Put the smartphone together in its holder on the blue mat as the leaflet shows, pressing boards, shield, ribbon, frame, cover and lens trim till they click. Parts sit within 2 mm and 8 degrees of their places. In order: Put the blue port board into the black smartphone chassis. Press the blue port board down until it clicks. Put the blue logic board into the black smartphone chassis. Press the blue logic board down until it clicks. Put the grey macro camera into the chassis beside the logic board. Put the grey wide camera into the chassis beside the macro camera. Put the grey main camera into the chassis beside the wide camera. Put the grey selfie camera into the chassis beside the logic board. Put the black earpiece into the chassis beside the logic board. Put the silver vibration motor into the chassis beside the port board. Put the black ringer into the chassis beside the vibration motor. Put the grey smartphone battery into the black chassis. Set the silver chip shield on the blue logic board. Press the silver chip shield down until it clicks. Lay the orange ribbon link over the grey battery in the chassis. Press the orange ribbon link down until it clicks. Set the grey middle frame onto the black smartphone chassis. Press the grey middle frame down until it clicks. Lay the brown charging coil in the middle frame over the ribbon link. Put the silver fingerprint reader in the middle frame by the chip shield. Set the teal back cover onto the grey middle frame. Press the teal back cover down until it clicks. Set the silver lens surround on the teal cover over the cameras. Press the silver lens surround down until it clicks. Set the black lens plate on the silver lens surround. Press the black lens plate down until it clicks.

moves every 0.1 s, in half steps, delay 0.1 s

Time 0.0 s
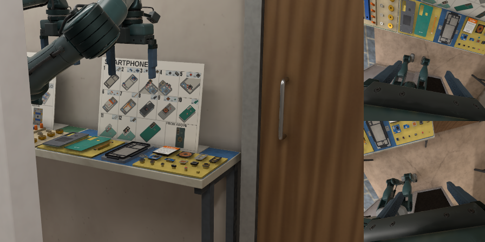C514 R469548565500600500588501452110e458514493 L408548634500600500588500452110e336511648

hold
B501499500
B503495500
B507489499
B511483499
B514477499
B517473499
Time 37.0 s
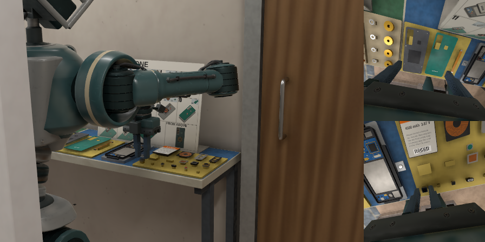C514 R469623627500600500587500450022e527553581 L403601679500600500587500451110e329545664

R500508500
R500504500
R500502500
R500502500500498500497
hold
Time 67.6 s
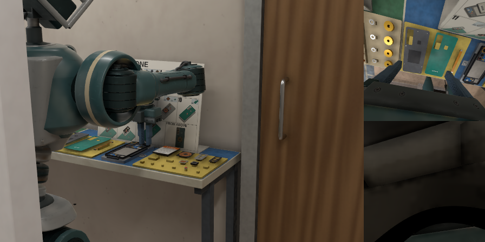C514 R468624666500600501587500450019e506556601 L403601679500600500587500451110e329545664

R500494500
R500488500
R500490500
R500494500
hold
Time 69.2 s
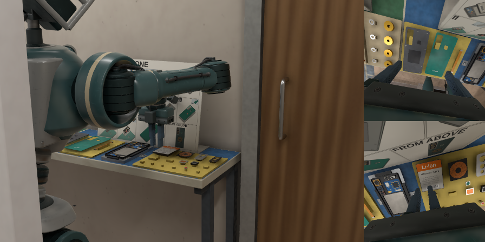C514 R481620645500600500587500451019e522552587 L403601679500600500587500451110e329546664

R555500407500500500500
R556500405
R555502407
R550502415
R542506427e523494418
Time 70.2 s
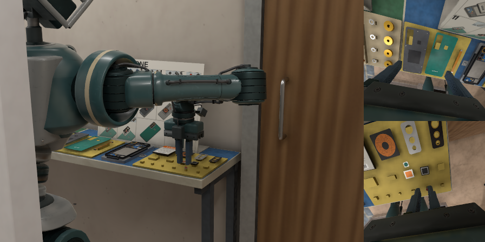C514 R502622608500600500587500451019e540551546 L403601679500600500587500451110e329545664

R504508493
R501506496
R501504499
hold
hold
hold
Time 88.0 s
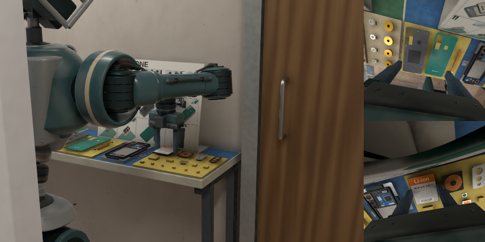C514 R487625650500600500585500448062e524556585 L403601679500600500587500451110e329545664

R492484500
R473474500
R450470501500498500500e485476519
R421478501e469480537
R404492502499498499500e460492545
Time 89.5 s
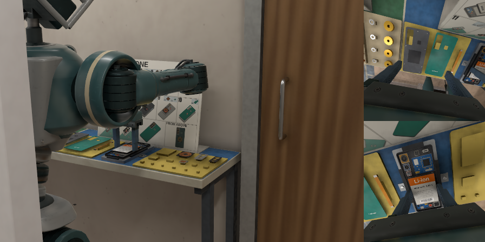C514 R453623651500600500587500450062e508555600 L403601679500600500587500451110e329545664

hold
hold
hold
R500500500
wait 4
R500502500500500500504
hold
R500500500
R500494500
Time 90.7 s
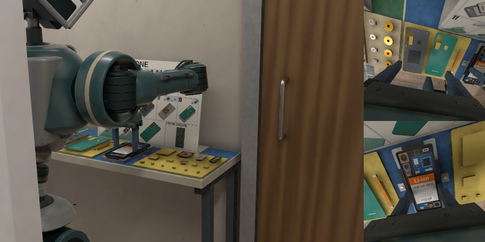C514 R453624651500600500587500450065e508555600 L403601679500600500587500451110e329545664

R500490500
R500490500
R500492500
hold
hold
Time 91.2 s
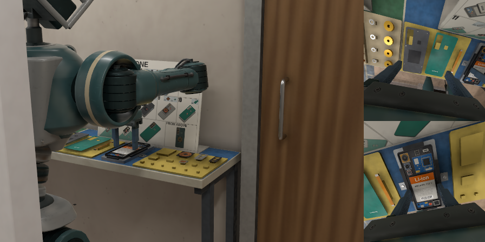C514 R453622651500600500587500450066e508554600 L403601679500600500587500451110e329545664

hold
R510496495500500500464
R523492486
R543490474
R558492466500498500500
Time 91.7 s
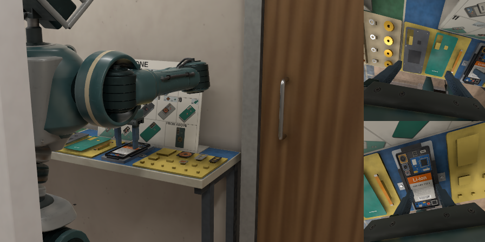C514 R455621649500600500587500450052e510554599 L403601679500600500587500451110e329545664

R573494458
R580498453500498500500
R582500451
R582500451500498500500
R584500452
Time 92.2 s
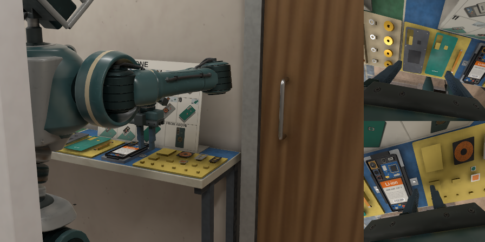C514 R471620640500600501588500452030e525552584 L403601679500600500587500451110e329545664

R582500451499498499500
R576504455
R565510461500498500500
R551512471
R538512475
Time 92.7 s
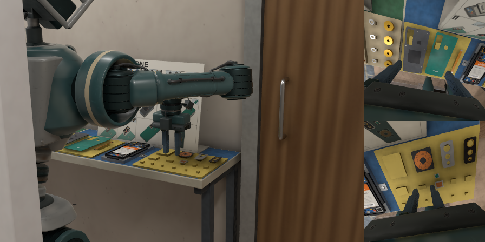C514 R494621627500600501588500453030e535552565 L403601679500600500587500451110e329545664

R528510484e507498477
R518510489e504498487
R511508494e501496496
R507508495e500500497
R504504498e501502496
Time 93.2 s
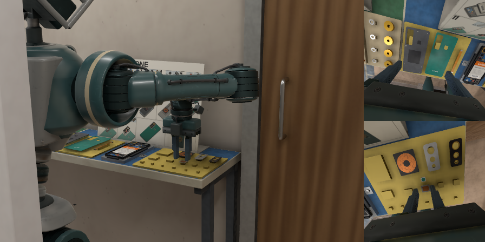C514 R500623623500600501588500453030e537552559 L403601679500600500587500451110e329546664

R503504500
hold
hold
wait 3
R500504500500500500497
R500506500
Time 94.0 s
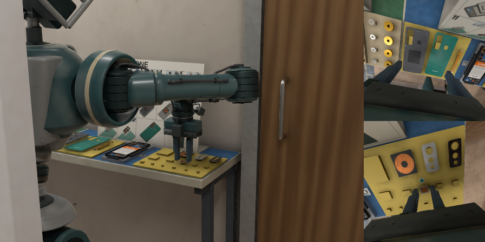C514 R501624622500600501588500453030e537553558 L403601679500600500587500451110e329545664

R500506500
R500504500
hold
hold
R500500500500500500497
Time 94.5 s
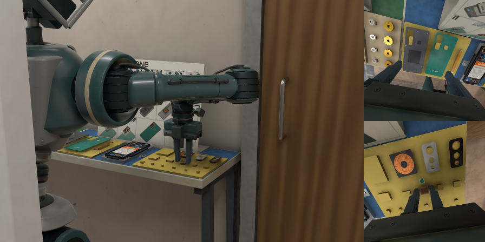C514 R501625622500600501588500453027e537553558 L403601679500600500587500451110e329545664

hold
hold
R500500500500498500497
hold
R500500500500500500497
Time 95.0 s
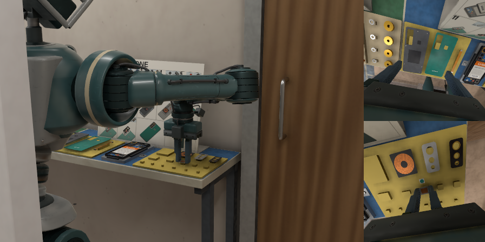C514 R501625622500600501589500454022e537553558 L403601679500600500587500451110e329545664

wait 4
R499494501
R496486504
R483474519
R468468536
R450476555500502500500
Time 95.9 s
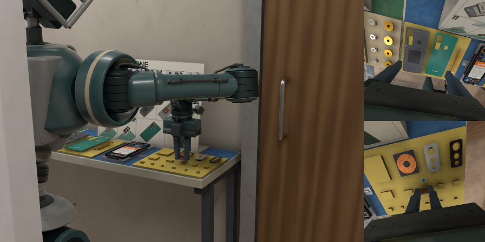C514 R500623624500600501589500454022e537552560 L403601679500600500587500451110e329545664

R438492568
R432500576500502500500
R433500577500502500500
R432500576500502500500
R433500574500502500500
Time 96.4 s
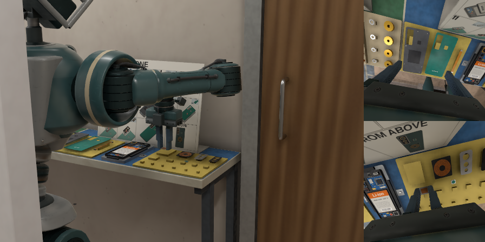C514 R484620641500600500588500452022e527552580 L403601679500600500587500451110e329545664

R438502568
R446506559501502501500
R457510547
R469510537
R479510527
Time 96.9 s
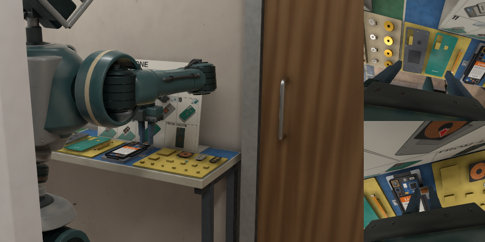C514 R469621658500600500587500451022e512555597 L403601679500600500587500451110e329545664

R485510516
R491510510
R495508506
hold
R499502501
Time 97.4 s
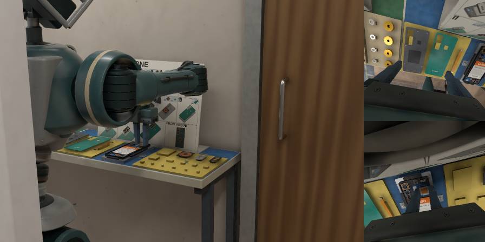C514 R466623662500600500587500451022e508556600 L403601679500600500587500451110e329545664

R500502500
hold
hold
hold
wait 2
R500502500500502500504
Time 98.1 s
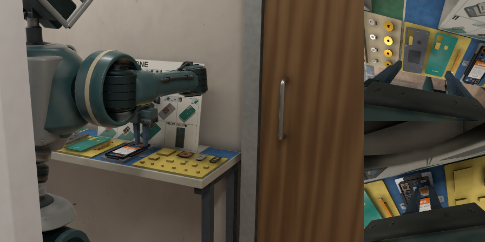C514 R465624662500600500587501451022e508556600 L403601679500600500587500451110e329545664

hold
hold
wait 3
R500496500
R500494500500500500482
hold
